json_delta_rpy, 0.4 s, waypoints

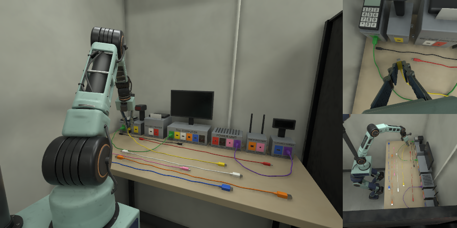R 604 296 95, 33 13 -94, 37 -93 0, 17. Base. Camera -218 -316 363, 91 37 -19, 38 -92 2

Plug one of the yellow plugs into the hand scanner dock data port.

{"arm": {"position": {"x": 37.6, "y": 20.7, "z": -21.8}, "rotation": {"roll": -0.1, "pitch": -0.1, "yaw": -19.5}, "grip": 0.00}, "base": {"forward": 0.1, "left": 0.0, "turn_left": 0.0}}
